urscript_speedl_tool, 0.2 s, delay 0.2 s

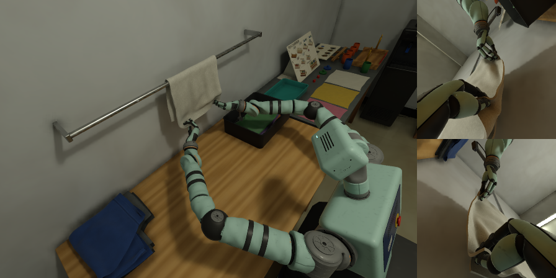R -14 599 922, -85 -8 53, -44 -44 -78, 0, tips 12 29 104, 18 37 104, 4 38 104. L -160 601 755, -60 -9 79, -74 43 -51, 0, tips 17 -58 97, 17 -71 108, 3 -39 102. Base. Camera 1644, -6 68 73, 100 9 0

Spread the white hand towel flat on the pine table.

speedl(in_tool([-0.011, 0.022, -0.035, 0.09, -0.04, 0.17]), a=5) # right
rq_move(255) # right
set_thumb([0.000, 0.000, 0.000]) # right
set_index([0.000, 0.000, 0.000]) # right
set_middle([0.000, 0.000, 0.000]) # right
speedl(in_tool([-0.017, -0.018, -0.026, -0.11, -0.05, -0.16]), a=5) # left
rq_move(255) # left
set_thumb([0.000, 0.000, 0.000]) # left
set_index([0.000, 0.000, 0.000]) # left
set_middle([0.000, 0.000, 0.000]) # left
set_base([0.000, 0.000, 0.00])
